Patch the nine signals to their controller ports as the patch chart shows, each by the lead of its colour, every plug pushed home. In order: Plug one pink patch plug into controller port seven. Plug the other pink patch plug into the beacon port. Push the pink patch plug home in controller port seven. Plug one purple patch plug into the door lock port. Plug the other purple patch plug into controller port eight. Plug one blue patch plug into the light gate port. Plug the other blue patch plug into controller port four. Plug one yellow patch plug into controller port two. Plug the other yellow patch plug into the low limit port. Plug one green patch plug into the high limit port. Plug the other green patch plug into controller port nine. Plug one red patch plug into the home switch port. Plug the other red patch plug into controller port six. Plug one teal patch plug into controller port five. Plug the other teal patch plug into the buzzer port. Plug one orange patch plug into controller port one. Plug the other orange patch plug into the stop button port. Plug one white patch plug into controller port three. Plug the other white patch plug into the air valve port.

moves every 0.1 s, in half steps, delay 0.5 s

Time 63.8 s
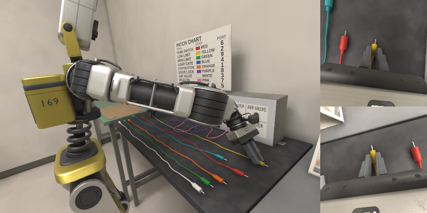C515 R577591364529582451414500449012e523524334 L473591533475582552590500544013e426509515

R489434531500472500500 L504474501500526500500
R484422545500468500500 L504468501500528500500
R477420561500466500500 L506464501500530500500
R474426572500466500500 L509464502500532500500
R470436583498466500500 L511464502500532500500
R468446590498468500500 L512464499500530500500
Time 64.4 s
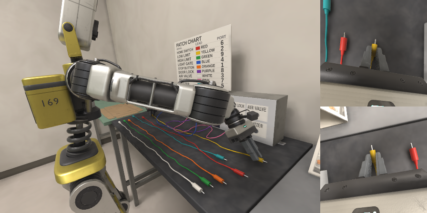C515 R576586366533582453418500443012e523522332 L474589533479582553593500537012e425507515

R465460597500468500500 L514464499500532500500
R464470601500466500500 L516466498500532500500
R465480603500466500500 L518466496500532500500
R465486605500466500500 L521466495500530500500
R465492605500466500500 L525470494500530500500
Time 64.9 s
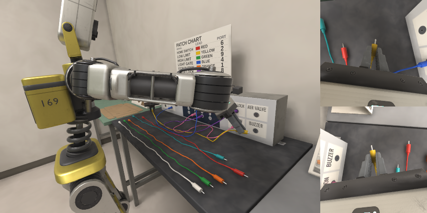C515 R570566383546582466440500420012e525515333 L476580533495582557600500510012e418501518

R464492607502466500500 L528472495500532500500e490482500
R464494607502466501500e494504571 L531476493500532500500
R462494608500466502500 L535478492500532500500
R462496608500466500500 L537484491500532500500
R463492605501466498500 L540484495500532500500
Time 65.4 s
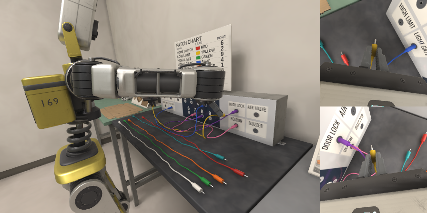C515 R560559410554582481467500406012e528513349 L481571532512582556598500480012e411496520

R461494606502466500500 L540488495500532500500
R462494608500466500500 L540488495500532498500
R462498608500464500500 L538492497500532498500
R461502606502464500500 L537496501500530500500
R463510597502466500500 L536498504500532500500e512496497
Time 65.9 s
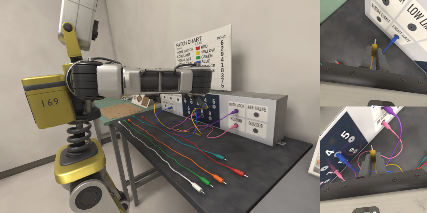C515 R551557440557582499498499400012e526513368 L489564530527582551588500452012e409493520

R467516588500466500500 L534500506500532500500
R476524563500470500500 L524502507500528500500
R485526539502476501500 L517502504500522500500
R494520516502486501500 L509502502500512500500
hold
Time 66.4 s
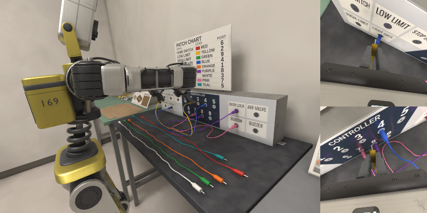C515 R540556468555582517530500405012e519511387 L500562529541582540570500429012e410493519

hold
hold
hold
hold
R510498500497500503500 L504496509
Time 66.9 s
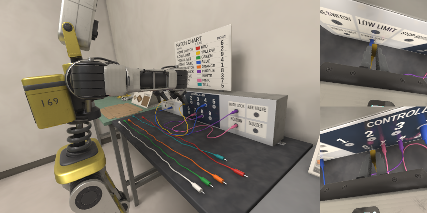C515 R535562483549582530552500415012e514513395 L506562530549582530552500415012e411493519

R519496502494498508500 L510494518
R518496506 L514498517
R514498507 L513500511
R512500507 L512500507
R514500509 L512498507
R519498510 L517500512
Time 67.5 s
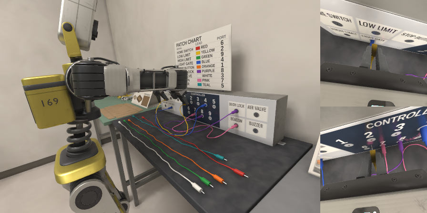C515 R536561483547583529552500415012e514513395 L507562532549582530552500415012e412493519

R525498510 L523500517501500498500
R527498510 L523498517501500498500
R531498511 L523498519
hold
hold
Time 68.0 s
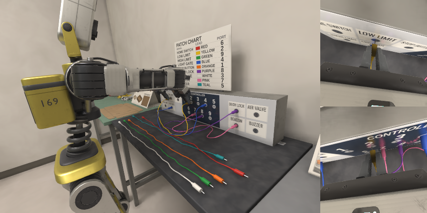C515 R539561485545585528553500415012e512512397 L510562534549582530552500415012e415493518

hold
R524498507503502495500 L516498515
hold
R522498505 L513498513
R509500502 L506500507
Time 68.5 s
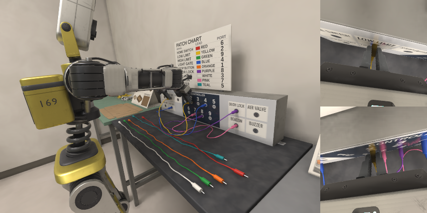C515 R542561486543586527553500415012e510512400 L512562535548583529552500414012e418494517

R498500500 L496502499
R496500499 L495502497
hold
hold
R498500499500500500510 L497500497498500500510
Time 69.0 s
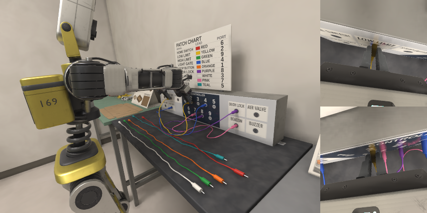C515 R542561486543586527553500415012e510512400 L512562535548583529552500414012e418494518

hold
L495500497
R500500500 L498500500
R500498498500502500500 L498498500
R491480490500510500500e503498495 L486486493
